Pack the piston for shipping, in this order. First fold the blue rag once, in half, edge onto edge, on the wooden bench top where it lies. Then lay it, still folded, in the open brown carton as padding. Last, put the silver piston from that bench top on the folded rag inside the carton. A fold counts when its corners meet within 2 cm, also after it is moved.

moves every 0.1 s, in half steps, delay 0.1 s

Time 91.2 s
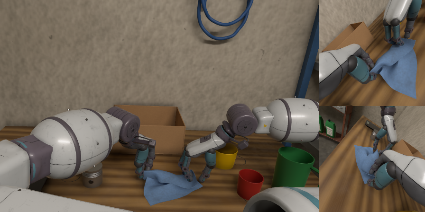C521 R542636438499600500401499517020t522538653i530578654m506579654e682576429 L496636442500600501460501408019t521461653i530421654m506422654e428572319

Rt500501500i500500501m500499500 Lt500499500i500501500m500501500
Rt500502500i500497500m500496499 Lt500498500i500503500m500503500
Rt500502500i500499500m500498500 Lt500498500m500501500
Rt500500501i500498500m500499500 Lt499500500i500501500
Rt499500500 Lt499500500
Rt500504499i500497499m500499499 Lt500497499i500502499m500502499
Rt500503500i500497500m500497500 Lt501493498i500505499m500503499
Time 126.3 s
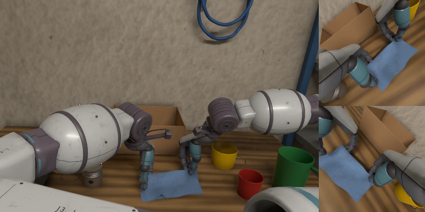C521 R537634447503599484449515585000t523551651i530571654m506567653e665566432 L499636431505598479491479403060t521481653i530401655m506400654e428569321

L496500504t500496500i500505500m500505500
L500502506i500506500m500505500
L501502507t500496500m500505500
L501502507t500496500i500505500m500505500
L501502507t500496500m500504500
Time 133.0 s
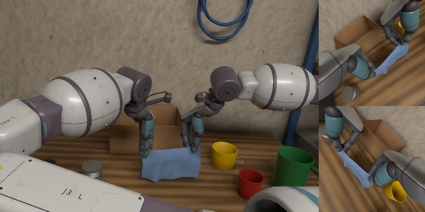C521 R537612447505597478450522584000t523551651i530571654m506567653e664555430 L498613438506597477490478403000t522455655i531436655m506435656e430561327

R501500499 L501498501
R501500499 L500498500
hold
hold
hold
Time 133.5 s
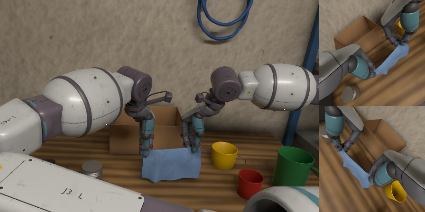C521 R538612447505597478450522584000t523551651i530571654m506567653e664555430 L498612438506597477490478403000t522455655i531436655m506435656e430561327

hold
hold
hold
hold
hold
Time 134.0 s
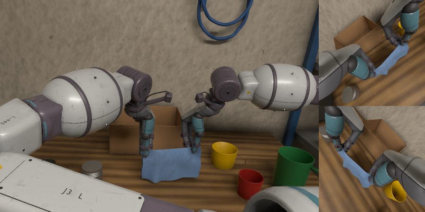C521 R538612447505597478450522584000t523551651i530571654m506567653e664555430 L498612438506597477490478403000t522455655i531436655m506435656e430561327

hold
hold
hold
hold
R500476506 L500476506501502501500
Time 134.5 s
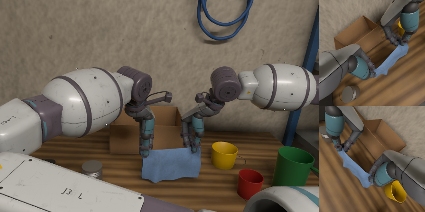C521 R538612447505597478450522584000t523551651i530571654m506567653e664555430 L498612438506597477490478403000t522455655i531436655m506435656e430561327

R498452510500502500500 L498448510501504501500
R500424514501504501500 L500420514503506500500
R498414516503506500500 L498410516501506499500
R497406520503506500500e488450487 L497404523500506500500
R492408527501506499500e480448485 L492408530500506500500
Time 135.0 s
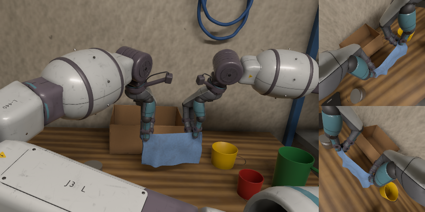C521 R537596450504598479452521585000t523551651i530571654m506567653e664549428 L498596441505598478487479403000t522455655i531436655m506435656e431556329

R488420542500508500500 L485420545501506501500
R478432555501508501500 L478434558503506500500
R470452564503506500500 L470454570501506501500
R466468571503504500500 L465472576500504500500e522478549
R462486576503504500500 L460488580500504500500
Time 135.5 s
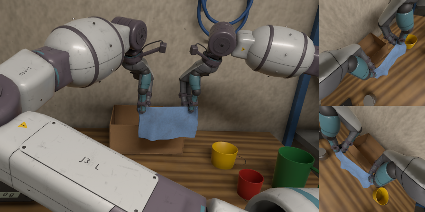C521 R533579462503598479457520588000t523551651i530571654m506567653e656540426 L493579454503598479482480404000t522455655i531436655m506435656e436546338

R460496577503504500500 L459498581503504500500
R460500577503504500500 L462502581503504500500
R460500577503504500500 L463500580503504500500
R460506577503506500500 L463502580501504501500
R462516573 L462506578
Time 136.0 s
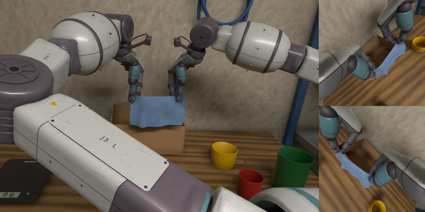C521 R523578481502598479460520589000t523551651i530571654m506567653e639542426 L484578474503598479478480404000t522455655i531436655m506435656e443542352

R469536557501504501500 L466522569501502501500e524510554
R479552539499502501500 L472540555500502500500e517518544
R491564520496502501500 L485556534497502500500e509522530
R497566508496500501500 L494564517496502501500
R500568500497500500500 L498568504496500501500
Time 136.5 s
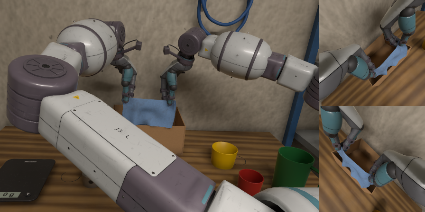C521 R517588492501597477462522590000t523551651i530571654m506567653e627548426 L477587488503597477476478405000t522455655i531436655m506435656e449543365

R501568499496500498500 L500568500494500500500
R500568500494500500500 L499568499
R500568503494500500500 L499570501494500500500
R500568506494500500500 L499572501494500500500
R500562508494500500500 L501566507494500500500
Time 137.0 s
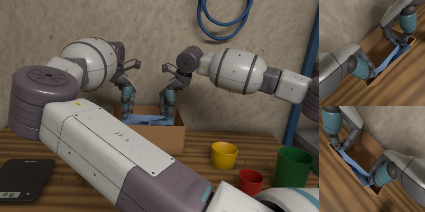C521 R517605492502596473462526589000t523551651i530571654m506567653e628558428 L477604488502596473476474406000t522455655i531436655m506435656e449548367

R500550523 L498556518
R496536534 L497542531497500500500
R496528542 L495532541
R496528545 L495528547500500500500
R498530544503500500500 L495528547503500500500
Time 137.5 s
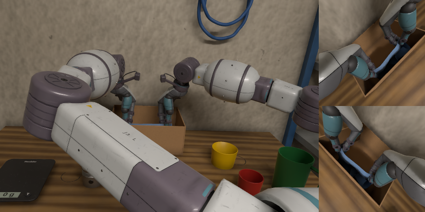C521 R517616499502596470462528588000t523551651i530571654m506567653e623565428 L476616495503595470476471407000t522455655i531436655m506435656e452553374

R496530542506500500500 L498532544506500500500
R496532540508500500500 L496534540508500500500
R496534537510500499500 L495536538510500502500
R496536534511500500500 L495536535511500503500
R498536532513500502500 L498536532513500502500
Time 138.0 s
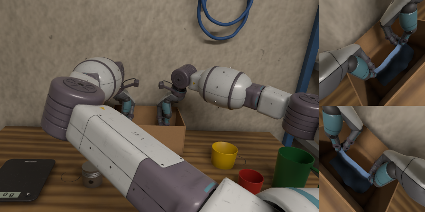C521 R516624509502597475462524589000t523551651i530571654m506567653e615570427 L475625506502597474476476406000t522455655i531436655m506435656e457557382

R499536528516500502500 L498534530516500502500
R500534523518500502500 L497534525517500500500
R500532520518500502500 L498534521518500502500
R498528518516500502500 L497530517517498500500e485524490
R497518511 L500520511
